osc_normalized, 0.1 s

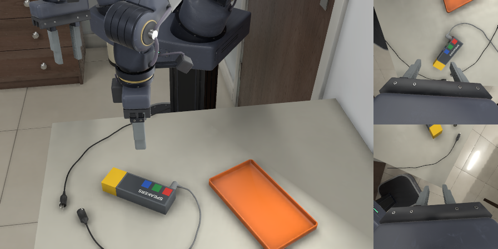R 511 71 204, 17 14 -97, 93 -34 12, 34. L 570 303 143, 0 0 -100, 82 57 -1, 75. Camera 1062 703 700, -65 -39 -66, -52 86 0

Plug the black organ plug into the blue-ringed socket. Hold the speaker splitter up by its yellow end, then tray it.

[0.111, 0.061, -0.084, 0.080, -0.059, -0.063, 0.39, 0.065, -0.053, -0.078, -0.003, -0.001, -0.121, -0.36]
